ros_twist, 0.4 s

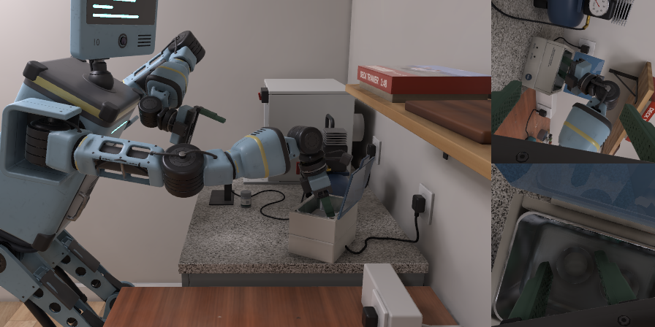R 757 -203 888, 35 1 -94, -2 -100 -2, 48. L 452 -40 1048, 90 -28 -33, 32 -9 94, 110. Camera 541 -1333 1345, 0 96 -27, 100 0 0

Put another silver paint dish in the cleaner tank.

right_twist: {linear: {x: -0.053, y: 0.011, z: 0.186}, angular: {x: 0.00, y: 0.00, z: 0.00}}
right_gripper: {position: 0.067}
left_twist: {linear: {x: 0.000, y: 0.000, z: 0.000}, angular: {x: 0.00, y: 0.00, z: 0.00}}
left_gripper: {position: 0.110}
